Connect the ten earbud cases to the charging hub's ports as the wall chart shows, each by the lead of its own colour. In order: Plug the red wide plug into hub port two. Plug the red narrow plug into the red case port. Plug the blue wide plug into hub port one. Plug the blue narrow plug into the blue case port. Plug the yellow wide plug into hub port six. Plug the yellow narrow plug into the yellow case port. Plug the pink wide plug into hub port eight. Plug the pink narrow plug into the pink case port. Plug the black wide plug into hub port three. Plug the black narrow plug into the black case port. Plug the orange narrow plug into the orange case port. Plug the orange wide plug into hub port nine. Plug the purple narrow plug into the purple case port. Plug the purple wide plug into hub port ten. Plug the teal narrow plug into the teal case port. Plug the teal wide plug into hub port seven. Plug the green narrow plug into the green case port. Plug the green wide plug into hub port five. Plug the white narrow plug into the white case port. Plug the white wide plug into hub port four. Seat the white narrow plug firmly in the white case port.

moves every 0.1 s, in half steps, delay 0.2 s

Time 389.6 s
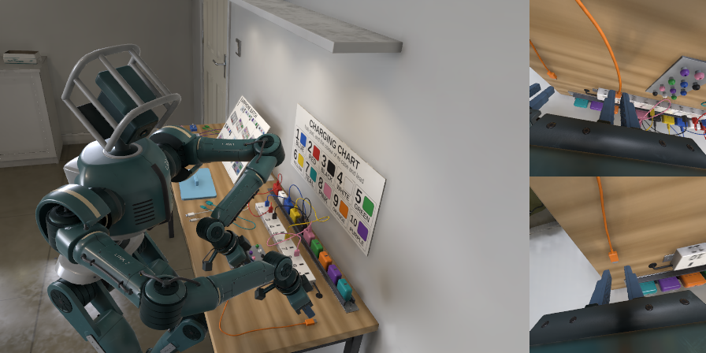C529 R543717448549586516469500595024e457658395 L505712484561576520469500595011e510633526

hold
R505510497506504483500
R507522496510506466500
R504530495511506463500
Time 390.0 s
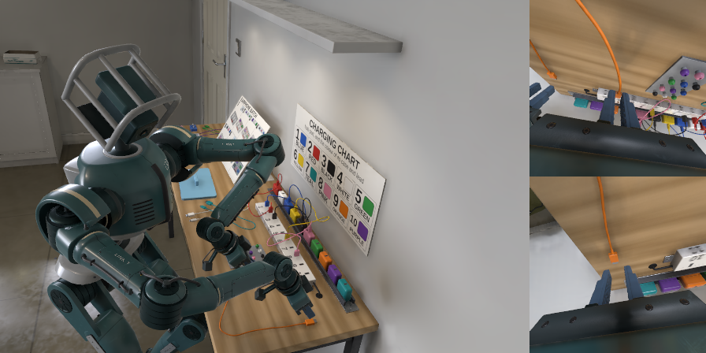C529 R544718448552584516470500595024e456659394 L505712484561576520469500595011e510633526

R503528498508506470500
R503528501506504483500
R501524502
R501520497501500497500
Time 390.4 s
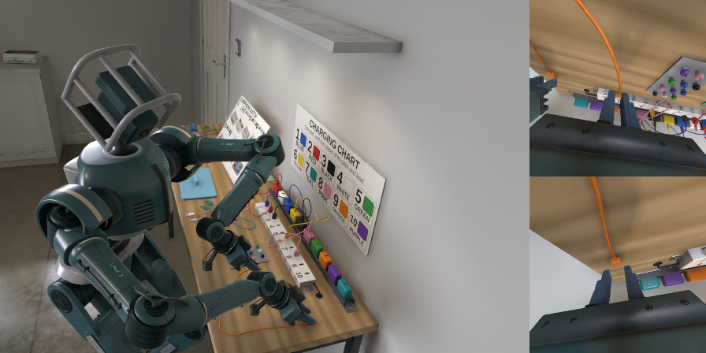C529 R545724447569570519474500597024e451668390 L505712484561576520469500595011e510633526

R500516500
R500510500
hold
hold
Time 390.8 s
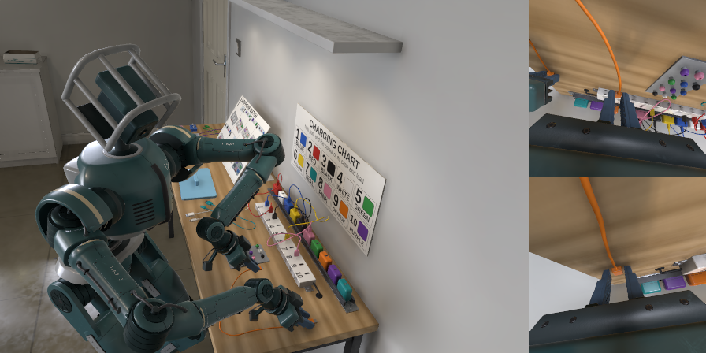C529 R545727447570569519474500597024e450670391 L505712484562576520469500595011e510633526

R500502500501500502476
R500500500
hold
hold
hold
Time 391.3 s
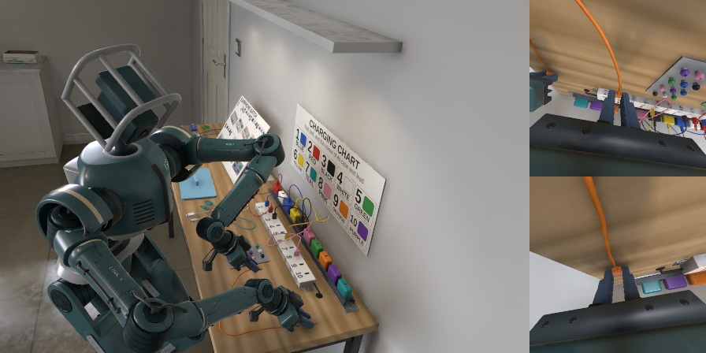C529 R545727447570569519474500597016e450670391 L505712484561576520469500595011e510633526

hold
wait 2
R500470500
R503436501
R510400501
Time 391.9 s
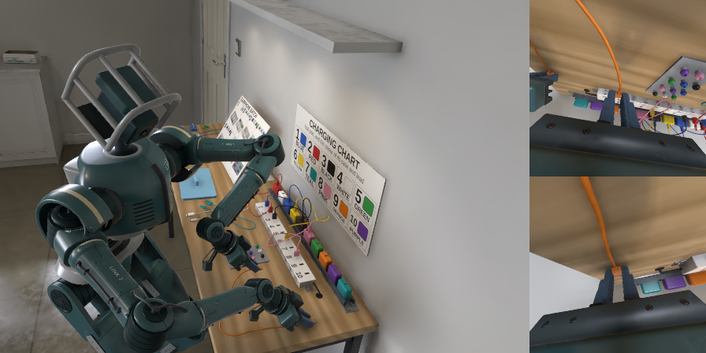C529 R545725447570569519474500597016e450669390 L505712484561576520469500595011e510633526

R514384504498500501500 L500496500
R519378505498506508500 L506472503
R522380506496512516500 L515442505498498504500
R526380505495520524500 L524414509494488513500
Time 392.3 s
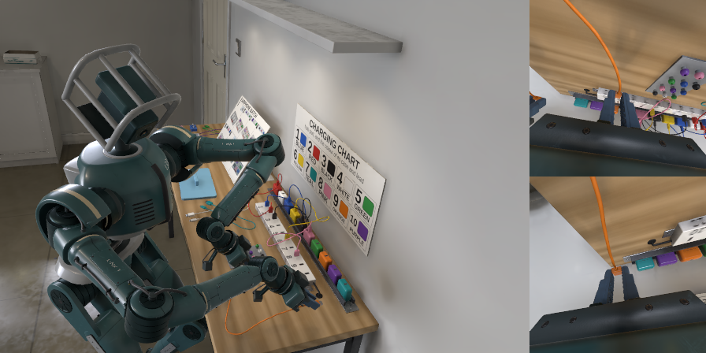C529 R547703448569571518476500597016e453655389 L506710484562576520469500595011e510632527

R526384505494524529500 L530400512490478522500
R523386503495528535500 L537394511485472530500
R516390500495532540500 L540400509481468534500
R501408495500532539500 L541416506478468534500
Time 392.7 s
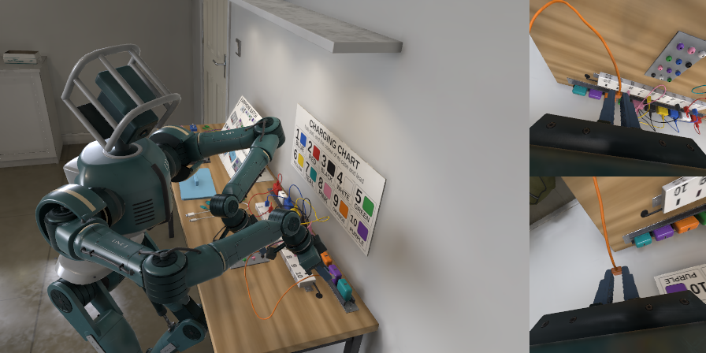C529 R552678448555584505492500600016e461638402 L511691486547586521457501590011e510622543

R488428488502532538500 L541432504478470529500
R479442480503532537500 L543444503477470528500
R456458472506534543500 L557450499472466531500
R429474462511538547500 L571462495467464531500
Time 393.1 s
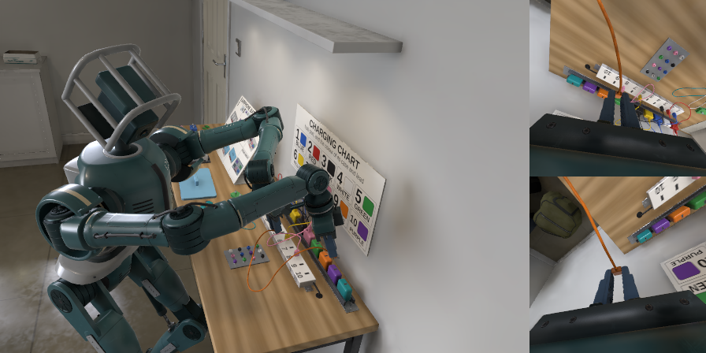C529 R551661446529596496515499599016e467627422 L520675487522597514437503578011e509621555

R406490450514540548500 L578484487470468524500
R391496443516538546500 L570504485477478516500
R380502441517536541500e458500381 L542510489488488507500
R378506442517532534500e439486371 Le500496500
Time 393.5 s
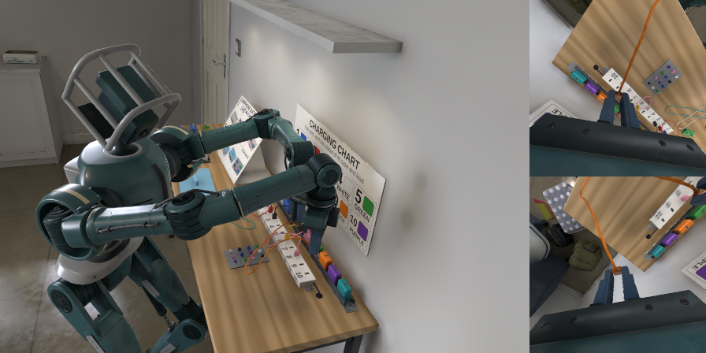C529 R533658438496600503541499591016e465625419 L535671485502600496421504561011e510626558

R376508443516526528500e421472377
R381510447514522524500e413470395
R392510454511516519500e418482411
R414510464510512513500e435498432
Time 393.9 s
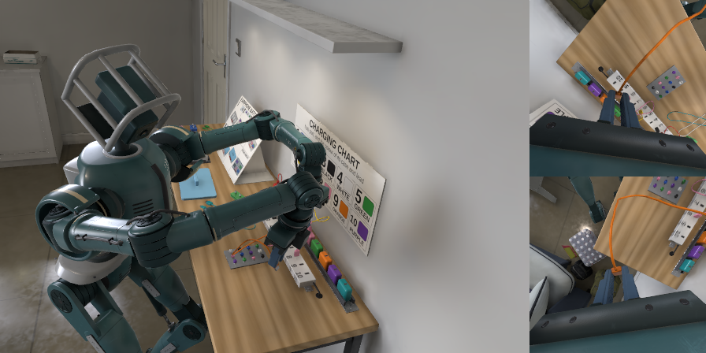C529 R508658427478596516558499581016e450621394 L537671485502600494420505560011e510626558

R450506478
R483506491502502503500
R499502498
hold
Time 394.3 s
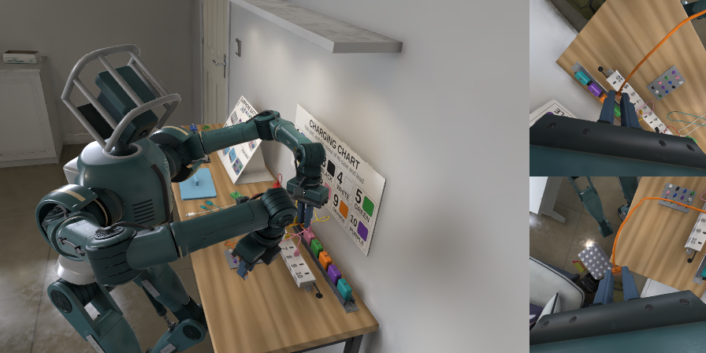C529 R497659422474594522562499578016e441620385 L537671485502600495420505560011e510626558

hold
hold
hold
B499503507
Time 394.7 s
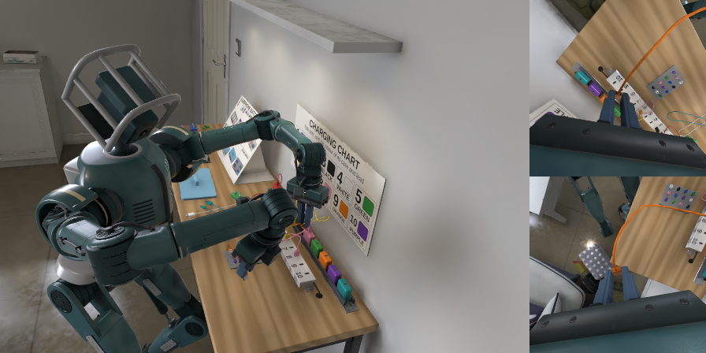C529 R497660422474594522562499578016e441620385 L537671485502600495420505560011e510626558

B495508522
B491514540
B488519555
B486523564
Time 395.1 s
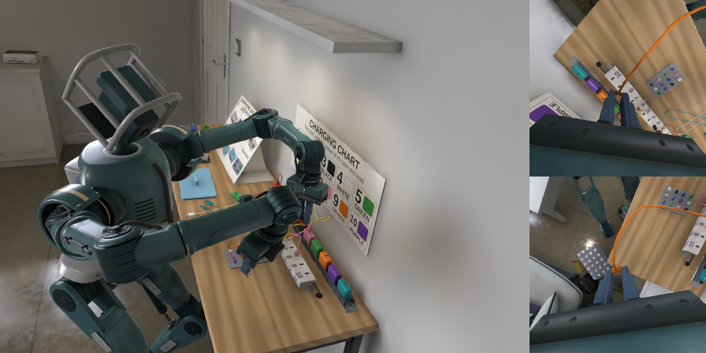C529 R500660430472594521557499582016e447621391 L537672495502600495417504555011e506626567

B484525568
B485524566
R498500501 B487520559
B490515545
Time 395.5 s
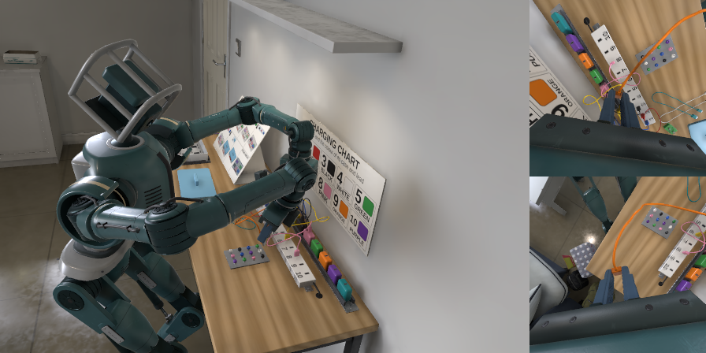C529 R509660462469594514541500591016e464620413 L532671533503600495408505538011e488626597

B494510528
L501500497
hold
hold
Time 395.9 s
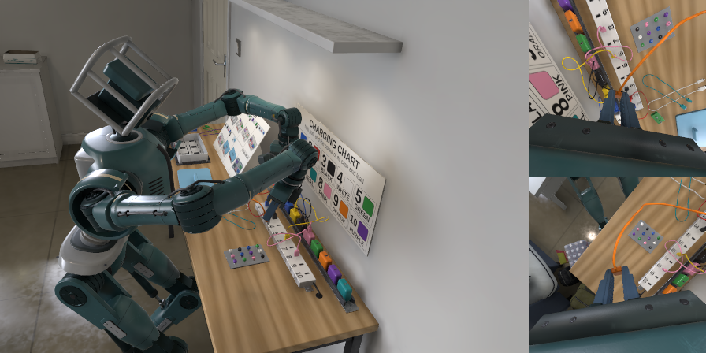C529 R511660478468594511532500595016e471620424 L527671550503600495404505529011e478626610

hold
hold
hold
hold
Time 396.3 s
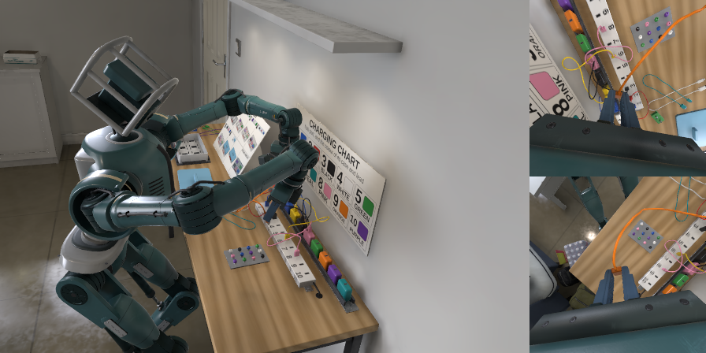C529 R511660477468594512532499595016e471621423 L528672549503600495405504529011e478626609

hold
hold
R512528509501504502500 L479516508
R526558517503512505500 L458536515
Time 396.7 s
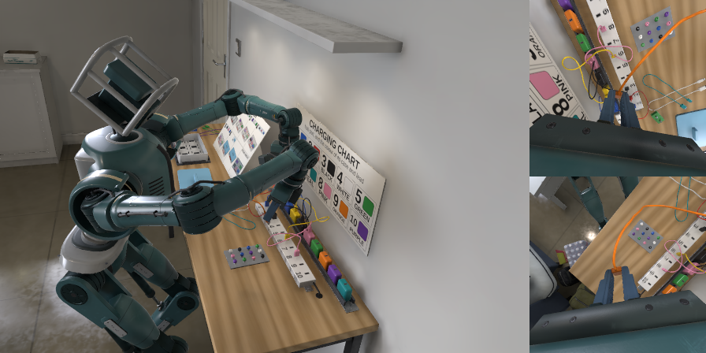C529 R511660477468594512532499595016e471621424 L528672549503600495405505529011e478626609

R541588527503524510500 L438556525
R549602532505534513500 L428562528
R550612534510544517500 L430558527
R552614534514554520500e523570524 L445546521
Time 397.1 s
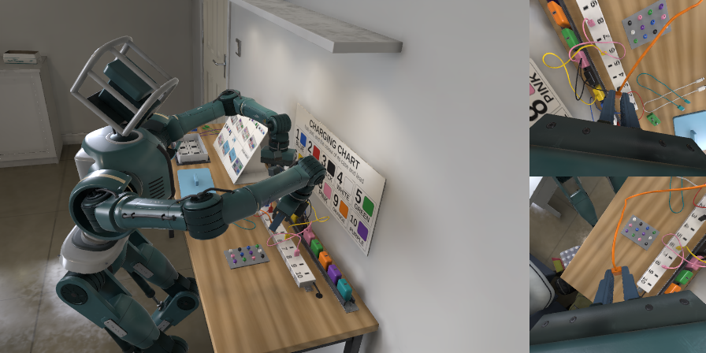C529 R518676482464591519546500589016e476630428 L516681553504600495405505529011e473630619

R552610534516560519500 L469524511
R550604534519560517500 L489508504
R545590534522562515500
R541574531522560515500
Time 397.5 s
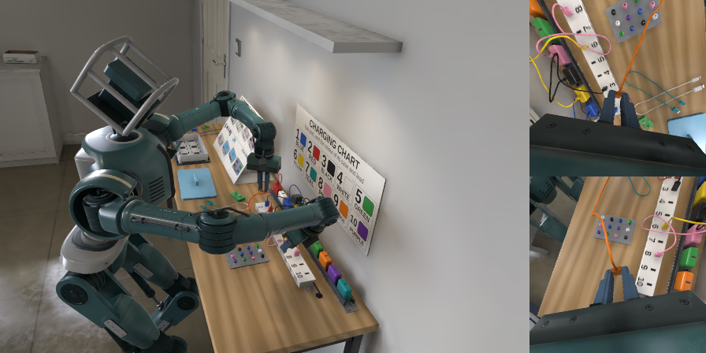C529 R529699489464583543577500563016e481645433 L509687556504600495405505529011e470633625

R533562525518548511500
R524554518512534505500
R513534511507518500500
R506516503
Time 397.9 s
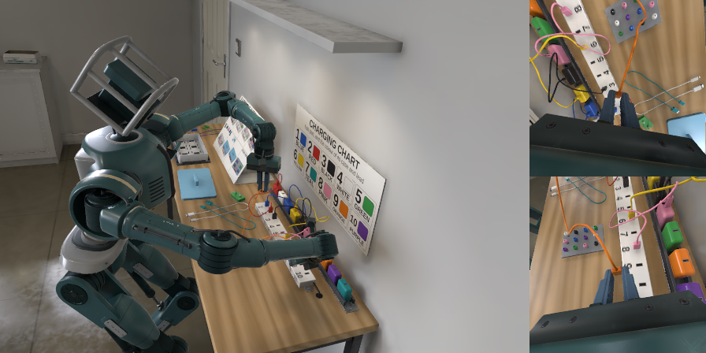C529 R536713494477573564594500534016e480657432 L509688556503600495405505529011e470633625

hold
R500502500
hold
hold
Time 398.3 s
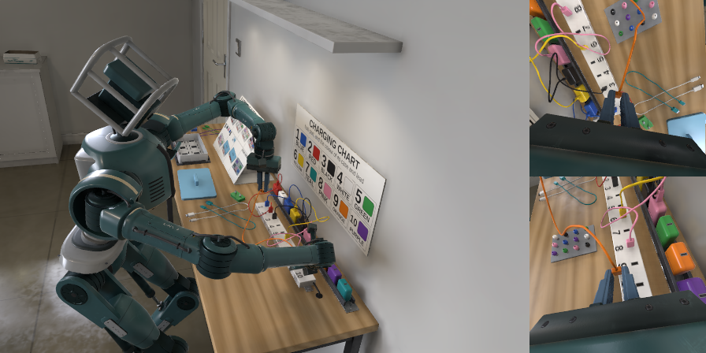C529 R537715494479573565595500531016e480658432 L509687556503600495405505529011e470633624

hold
R513506514
R525510527498502501500
R532510535
R530504531
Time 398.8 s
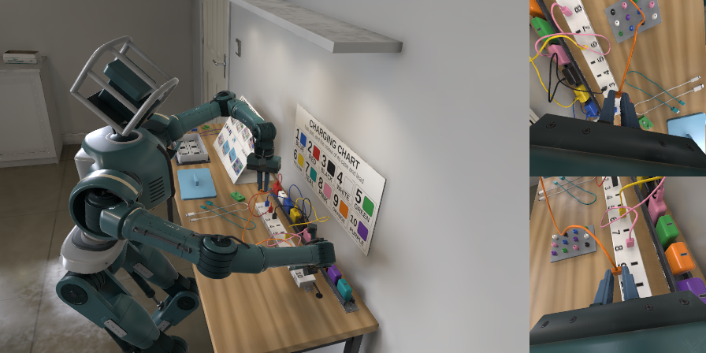C529 R538715496479573565595500531016e481659437 L508687556503600495405505529011e470633624

R518502519
R510504508
R503510501
R501514502
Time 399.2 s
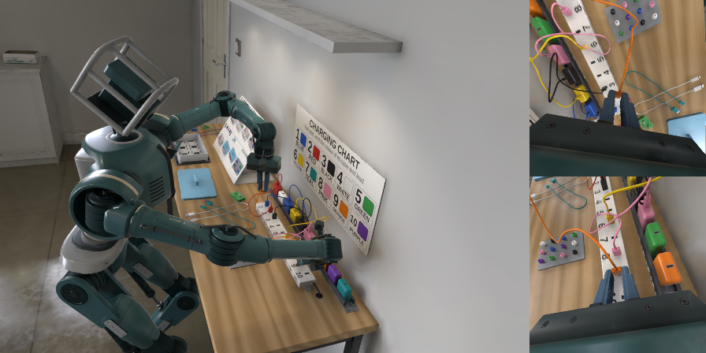C529 R543716501479573565595500530016e484661447 L509687556503600495405505529011e470633624

R500512500
R499508498500500500500
hold
hold
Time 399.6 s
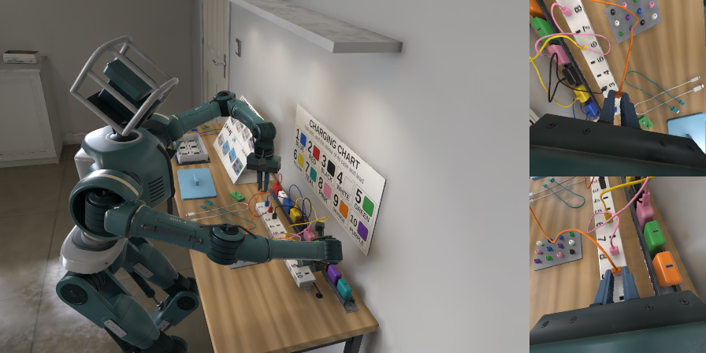C529 R543718501479573565595500530016e484662448 L508687556503600495405505529011e470633624

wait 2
R499510498
R499514498
R500518500
R499518498
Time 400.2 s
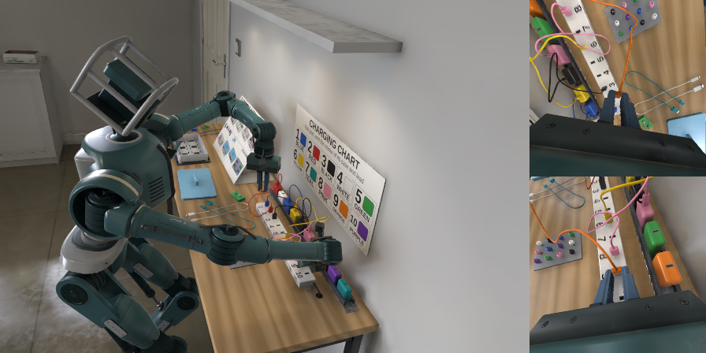C529 R543718501479572566595500530016e484662448 L508687556503600495405505529011e470633624

R499520498
hold
R497522499
hold
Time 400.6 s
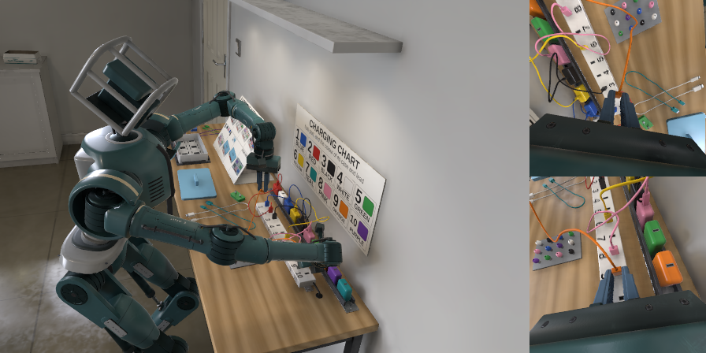C529 R543719501479572566595500530016e484663449 L508687556503600495405505529011e470633625

R499518498
R500520500
R499522498
hold
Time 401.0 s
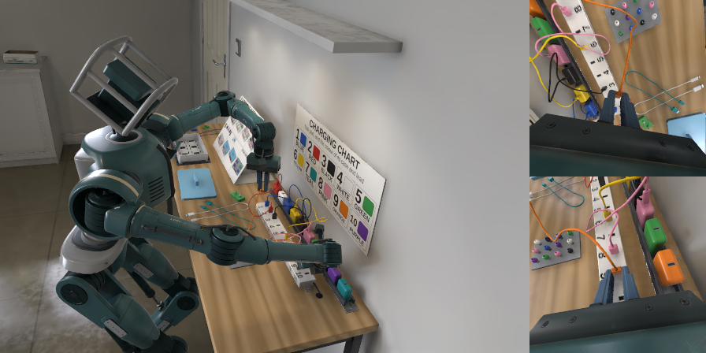C529 R543720501479572566595500530016e484663450 L508687556504600495405505529011e470633624

hold
R497512499496500500510
R497506499
R497504499
hold
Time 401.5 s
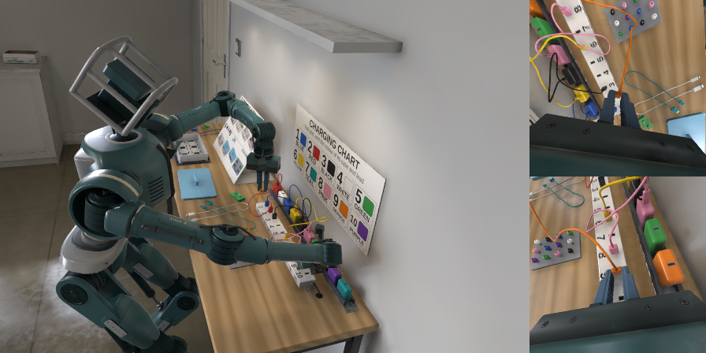C529 R543720501479572566595500530020e483663449 L508688556503600495405505529011e470633625

hold
hold
hold
hold
R503472485497504499500 L519506473497498502500
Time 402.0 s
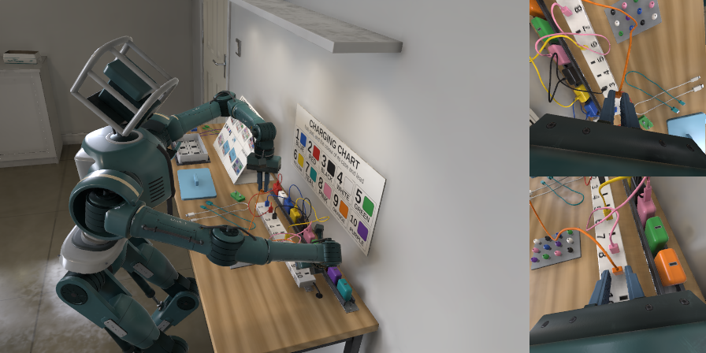C529 R543720501479573565595500530026e484663448 L509687556503600495405505529011e470633624

R502446468495510499500 L539510445494494501500
R498438464486522496500 L550512427489490502500
R489448474479534496500 L552512426482486501500e537508448
R483448480475540496500 L555514424478484501500
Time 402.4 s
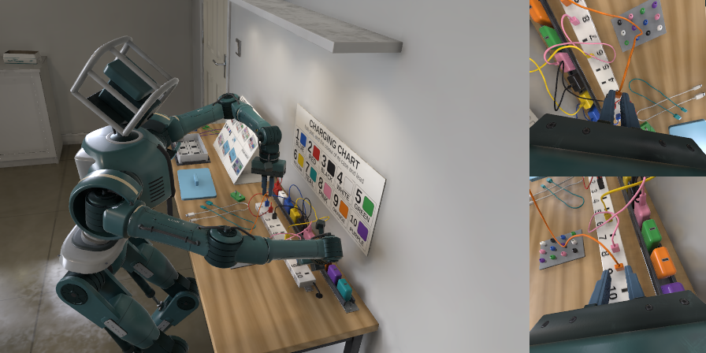C529 R543712496485576563597501523026e482656437 L515689547502600492403504526011e476634617

R475448477469548499500 L566518411471478503500
R469448474464554502500 L577522395464472502500
R464450470464558505500e473394481 L586526390458466499500
R458452464464558510500 L587530391450462494500
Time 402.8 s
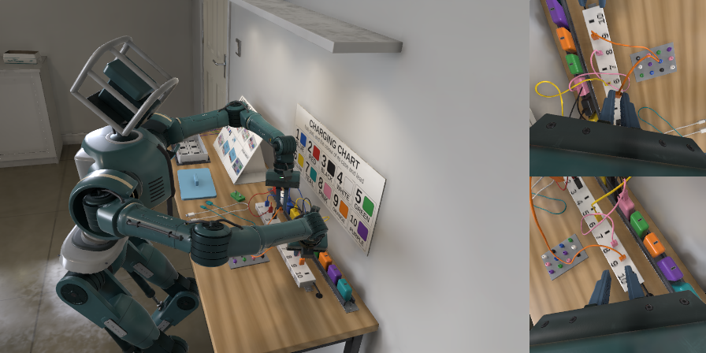C529 R539701491505588546599500488026e476638423 L528693528502596473401505510011e484639605

R452452454464560514500 L585538408446460490500
R447454445466558517500 L579544433446460487500
R448462442471548517500 L562550464458466487500
R453468447479536515500 L540554486471476489500
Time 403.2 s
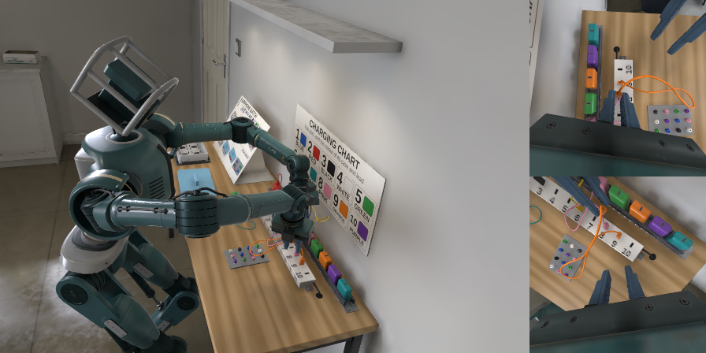C529 R529691482511597519586500449026e469619422 L545700509518581444402508480011e487652597

R469482467489520509500 L522538499484486493500
L508520502
R499500498
R500500500501500502500
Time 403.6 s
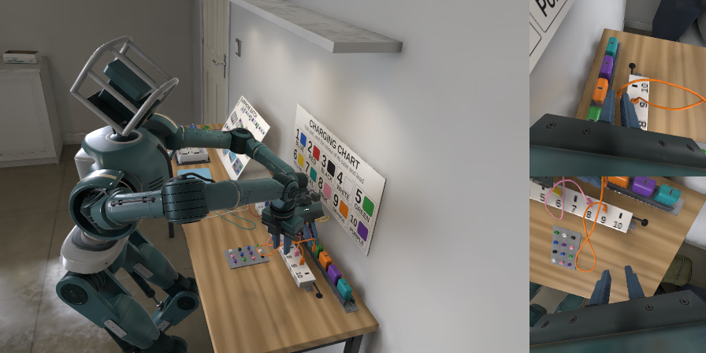C529 R522686475508599508576500435026e465613421 L551708507528571436406509468011e486660598

hold
hold
hold
hold
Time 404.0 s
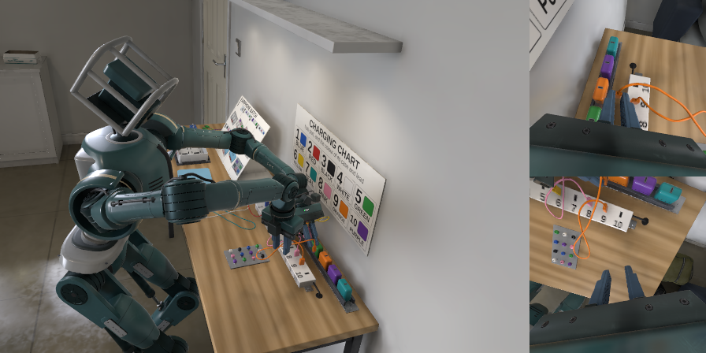C529 R522686475507599509576500435026e465614420 L551709507528571436406509468011e486660599

hold
hold
hold
hold
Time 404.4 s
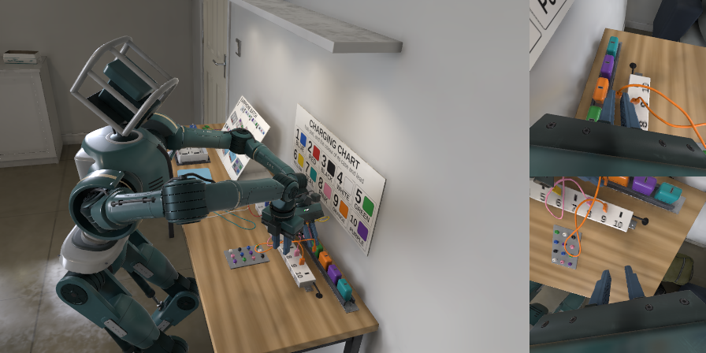C529 R522686475507599509576501435026e465614421 L551708507528571436406509468011e486660599

hold
hold
hold
hold
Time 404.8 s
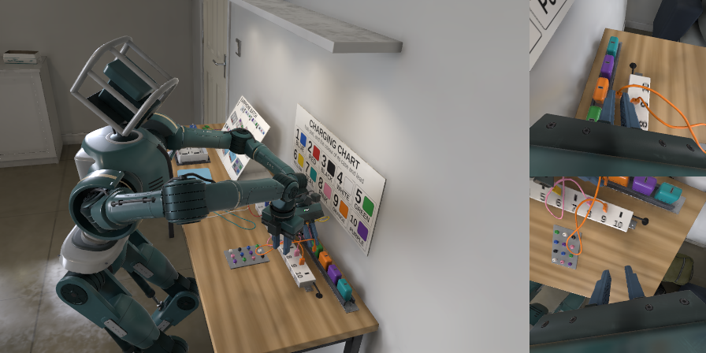C529 R522686475507599509576501435026e465614421 L551708507528571436406509468011e486660599

hold
hold
hold
hold
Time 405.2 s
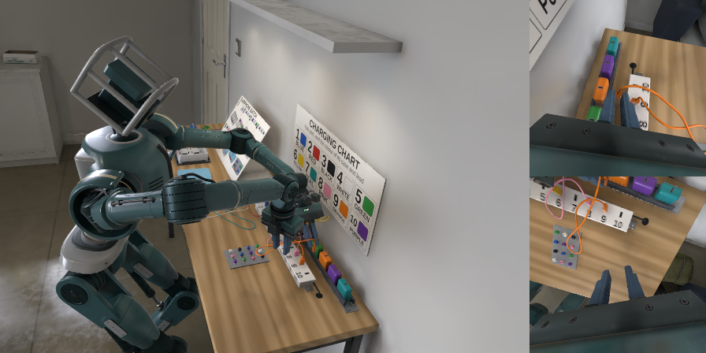C529 R522686475507599509576501435026e465614421 L551708507528571436406509468011e486660599

hold
hold
hold
hold
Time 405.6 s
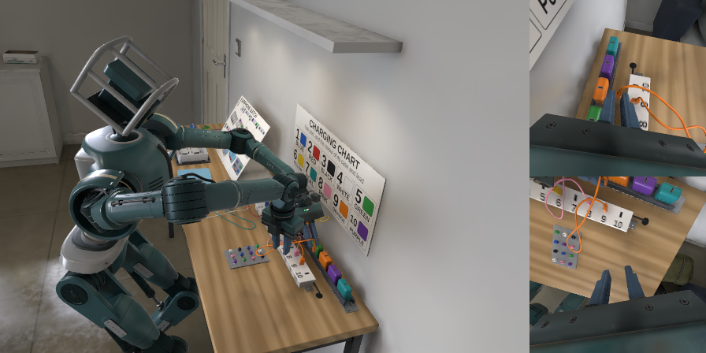C529 R522686475507599509576501435026e465614421 L551708507528571436406509468011e486660599

L504500500
L520500498
L535500496
L545502494
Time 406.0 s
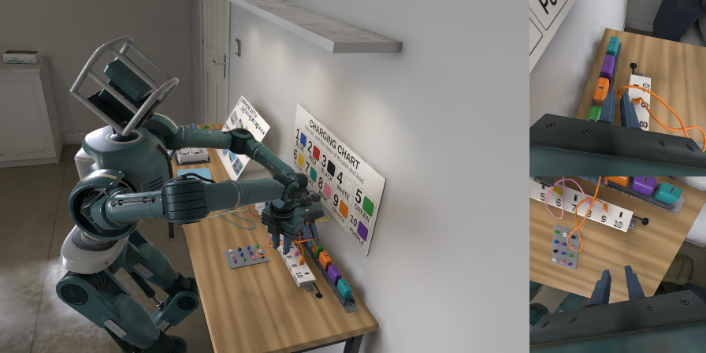C529 R522686475507599509576500435026e465614421 L553708507528571436406509468011e486660597

L545504494
L529508497500500500500
L511512498
L502516499
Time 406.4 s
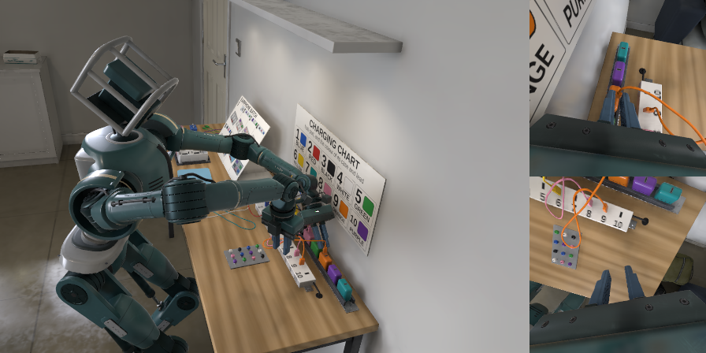C529 R522686475507599509576501435026e465614421 L561709506528571436405508468011e488662589

L501516497
L501514497
hold
L499512498
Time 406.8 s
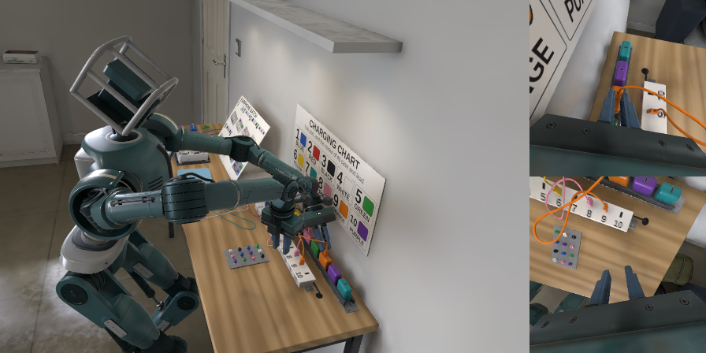C529 R522686475507599509576500435026e465613421 L561711506529571435406509468011e488663589

hold
hold
hold
hold
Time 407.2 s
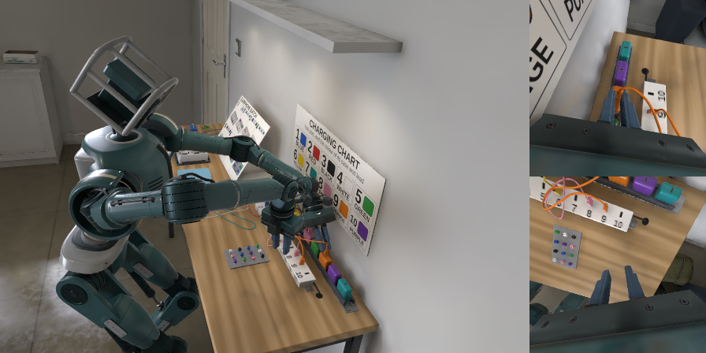C529 R522686475507599509576500435026e465614421 L561711506529571435406509468011e488663589

L499516498
L499520498
L499522498
L499524498
L499524498
L497526499
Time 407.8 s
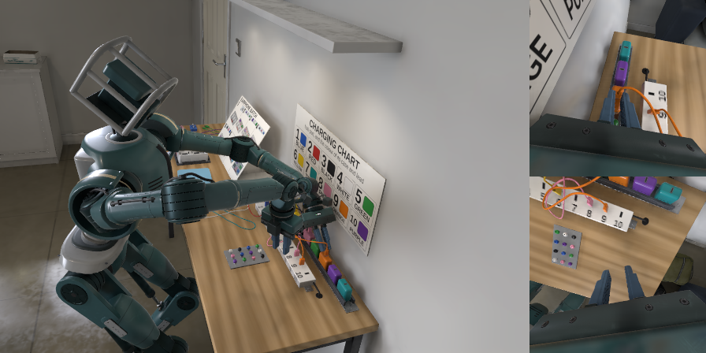C529 R522686475507599509576500435026e465614421 L561711506529570435406509468011e488664589

L497522499
L497524499
L497526499
L497528499
hold
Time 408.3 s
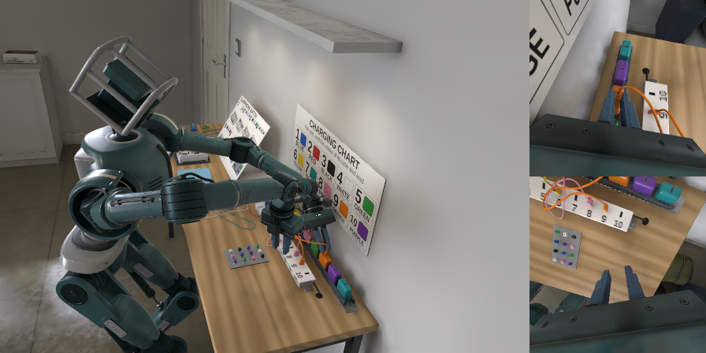C529 R522686475507599509576500435026e465614421 L561712506529570434406509468011e487665589

hold
L497520499505502504510
L497512499
hold
L499494498
hold
